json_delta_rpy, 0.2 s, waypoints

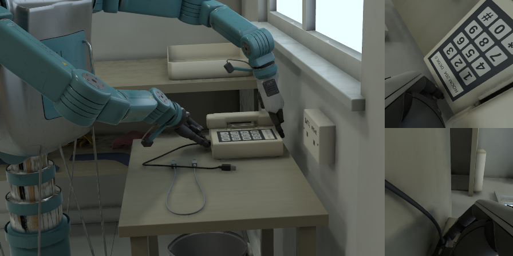R 413 220 23, 65 35 -67, -42 91 7, 0, tips 18 35 123, 17 57 125, 6 45 63. L 570 319 68, -14 62 -77, -58 58 57, 66, tips 15 7 124, 10 -104 123, 6 -44 74. Base. Camera 991 -1257 511, -37 89 -27, 93 37 -4

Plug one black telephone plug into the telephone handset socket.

{"right": {"position": {"x": 4.6, "y": -1.7, "z": -0.6}, "rotation": {"roll": -0.3, "pitch": -0.8, "yaw": -2.1}, "grip": 0.00, "thumb": {"thumb_x": 2.8, "thumb_y": 38.0, "thumb_z": -20.3}, "index": {"index_x": 7.8, "index_y": -38.5, "index_z": -24.1}, "middle": {"middle_x": 0.0, "middle_y": 0.0, "middle_z": -0.1}}, "left": {"position": {"x": -1.8, "y": -2.6, "z": -3.1}, "rotation": {"roll": -0.8, "pitch": 1.5, "yaw": -2.1}, "grip": 0.65, "thumb": {"thumb_x": -0.2, "thumb_y": 0.4, "thumb_z": -0.3}, "index": {"index_x": 12.0, "index_y": 6.2, "index_z": 2.1}, "middle": {"middle_x": 0.0, "middle_y": 0.2, "middle_z": -0.5}}, "base": {"forward": -0.5, "left": 0.4, "turn_left": 0.0}}
